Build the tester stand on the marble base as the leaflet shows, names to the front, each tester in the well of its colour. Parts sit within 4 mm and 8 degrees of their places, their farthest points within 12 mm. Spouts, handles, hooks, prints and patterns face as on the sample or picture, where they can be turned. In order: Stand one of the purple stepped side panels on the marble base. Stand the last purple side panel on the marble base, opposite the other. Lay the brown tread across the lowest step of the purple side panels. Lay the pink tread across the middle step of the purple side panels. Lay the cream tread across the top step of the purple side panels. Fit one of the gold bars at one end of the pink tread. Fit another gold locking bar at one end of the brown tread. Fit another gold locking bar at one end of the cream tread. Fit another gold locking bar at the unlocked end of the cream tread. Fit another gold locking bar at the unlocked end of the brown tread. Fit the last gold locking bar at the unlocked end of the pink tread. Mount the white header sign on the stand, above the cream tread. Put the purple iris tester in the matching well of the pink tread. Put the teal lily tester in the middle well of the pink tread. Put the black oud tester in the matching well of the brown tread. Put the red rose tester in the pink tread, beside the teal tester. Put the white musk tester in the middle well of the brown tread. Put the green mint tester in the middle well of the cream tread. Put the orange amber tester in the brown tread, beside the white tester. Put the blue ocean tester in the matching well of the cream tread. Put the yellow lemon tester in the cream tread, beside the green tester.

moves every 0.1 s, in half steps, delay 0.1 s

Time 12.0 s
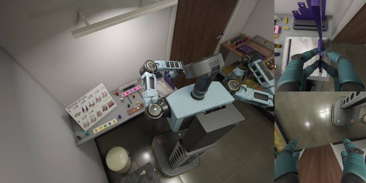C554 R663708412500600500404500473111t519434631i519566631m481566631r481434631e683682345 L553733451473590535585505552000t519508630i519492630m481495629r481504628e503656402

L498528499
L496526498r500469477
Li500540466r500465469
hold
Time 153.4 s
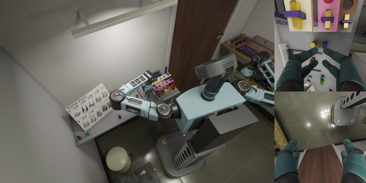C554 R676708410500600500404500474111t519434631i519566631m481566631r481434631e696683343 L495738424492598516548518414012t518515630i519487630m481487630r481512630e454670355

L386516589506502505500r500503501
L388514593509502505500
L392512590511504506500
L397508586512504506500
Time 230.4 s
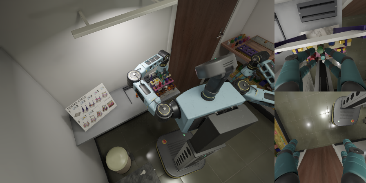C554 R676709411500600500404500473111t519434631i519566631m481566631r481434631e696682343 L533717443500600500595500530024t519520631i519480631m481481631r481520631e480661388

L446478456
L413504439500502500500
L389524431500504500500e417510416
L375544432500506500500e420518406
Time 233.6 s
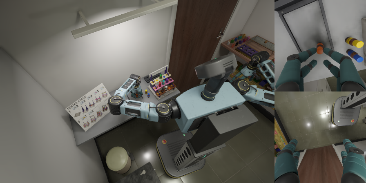C554 R676708411500600500404500473111t519434631i519566631m481566631r481434631e696682343 L478750418499600500599501515015t519515631i519484631m481484631r481516631e453673349

Lt500483492i500526488m500525488r500474488
Lt500477488i500533481m500532481r500468481
Lt500482491i500527485m500520489r500481489
Lt500484493i500524488m500515492r500485492
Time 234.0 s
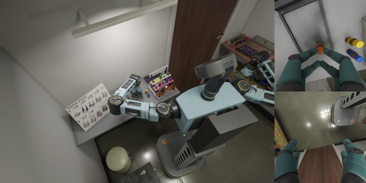C554 R676708411500600500404500473111t519434631i519566631m481566631r481434631e696682343 L478750418499600500599501515010t519512630i519487630m481495627r481505627e453673349

Lt500487495i500521490m500512494r500488494
Lt500488495i500519491m500510495r500490495
Lt500489496i500517493m500508496r500492496
L501494498t500491497i500514495m500506498r500494498
L506472501t500492497i500513495m500505498r500495498
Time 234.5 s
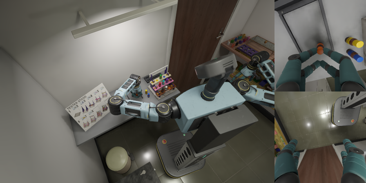C554 R676708411500600500404500473111t519434631i519566631m481566631r481434631e696682343 L478750418499600500599501515011t519513630i519486630m481494627r481506628e453673349

L519446503t500493498i500512496m500504499r500496499
L545418508t500494498i500510496m500502499r500498499
L572402513500502500500t500495499i500508497m500500501r500500499
L593396517t500497499i500506498m500498501r500502501e517462550
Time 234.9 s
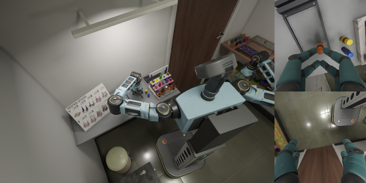C554 R676708410500600500404500473111t519434631i519566631m481566631r481434631e696682343 L483739419499600500599501515011t519513631i519486631m481493628r481507628e453670351

L605398519i500504498m500497501r500503501
L614406519500502500500t500498499i500503499m500497501r500503501
L620412517498504499500i500502499m500496501r500504501
L624420517499506497500i500503499
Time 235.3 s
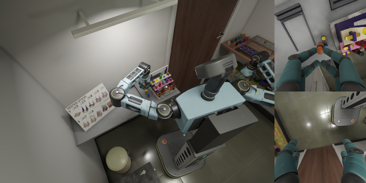C554 R676708411500600500404500473111t519434631i519566631m481566631r481434631e696682343 L502721423499600500599501513013t519514631i519485631m481491629r481509629e458663363

L629430517499506497500t500496499i500507498m500502500r500498500
L637448515499508497500t500493498i500511496m500507498r500493498e570466586
L642470513501510498500t500492497i500513495m500509496r500491496e580468585
L639508510501512498500t500494498i500510496m500504498r500496498
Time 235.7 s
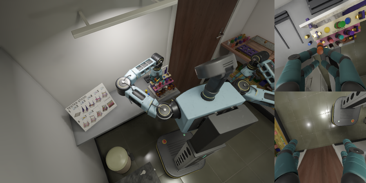C554 R676708411500600500404500473111t519434631i519566631m481566631r481434631e696682343 L526710426499600499600501509012t519513631i519486631m481493629r481507629e470656379

L627544508501512498500t500496499i500507498m500499500r500501500
L602584504499510497500t500497499i500505498m500498501r500502501
L572606499501508498500t500498499i500504498m500497501r500503501
L542602497501506498500i500503499m500496501r500504501
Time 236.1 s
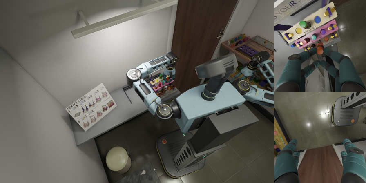C554 R676709411500600500404500474111t519434631i519566631m481566631r481434631e696682343 L548719428499600499600501502012t519514631i519485631m481492629r481508629e483660390

L521580495t500499499i500503499r500504501
L506546497t500497499i500505498m500499500r500501500
L501520498t500494498i500510496m500505498r500495498
Lt500491497i500515495m500511496r500489496
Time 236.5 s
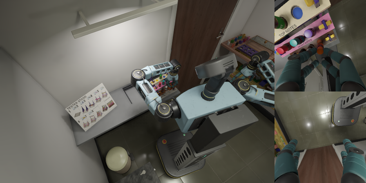C554 R676708411500600500404500473111t519434631i519566631m481566631r481434631e696682343 L552731428499600499600501500013t519514631i519485631m481489630r481511629e486665392

Lt500489496i500517493m500512495r500488495
Li500515494m500508497r500492497
Lt500492497i500512495m500504498r500496498
Lt500494499i500509497m500501500r500499500
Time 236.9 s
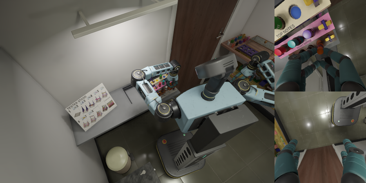C554 R676709411500600500404500473111t519434631i519566631m481566631r481434631e696682343 L552732428500600499600500500011t519513631i519486630m481494628r481506628e486665392

L497500496t500496499i500507498m500499501r500501501
Lt500497499i500505498m500497501r500502501
Lt500498499i500504499m500497501r500503501
L496498498i500503499m500497501r500503501
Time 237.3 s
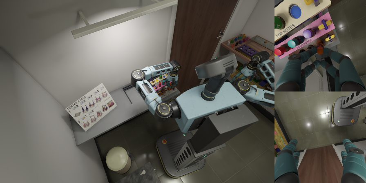C554 R676708411500600500404500473111t519434631i519566631m481566631r481434631e696682343 L552732428500600499600500500012t519514631i519486631m481491629r481508629e485665392

Lm500497501r500503501
Lt500498500i500502499m500497501r500503501
Lt500499500
L498506499500498500500r500502501
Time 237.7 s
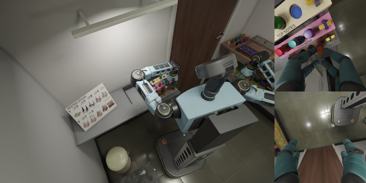C554 R676708411500600500404500473111t519434631i519566631m481566631r481434631e696682343 L552732428500600499600500500013t519514632i519485631m481488630r481511630e485665392

L499518502501492498500i500502499m500498500
L499526502501488498500
L497526501r500501500
L498520499t500499500i500501500m500500501
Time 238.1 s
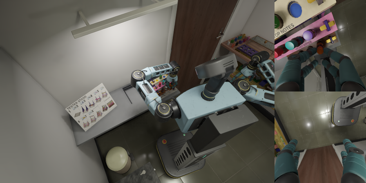C554 R676709411500600500404500473111t519434631i519566631m481566631r481434631e696682343 L552736428500600499600500505014t519514632i519485631m481487630r481513631e485667392

Lt500501500i500501500m500501500r500499500
L499504497t500502500i500498500m500499500r500502500
Lt500504500i500496500m500496500r500504500
Lt500506500i500494500m500494500r500507500
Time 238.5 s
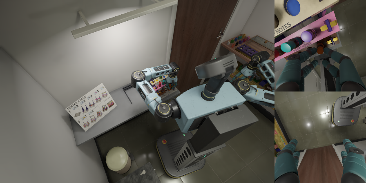C554 R676708411500600500404500473111t519434631i519566631m481566631r481434631e696682343 L552737428500600500600500505017t519517632i519483631m481486631r481514631e486668393

Lt500504499i500497500m500495500
Lm500496500
hold
hold
hold
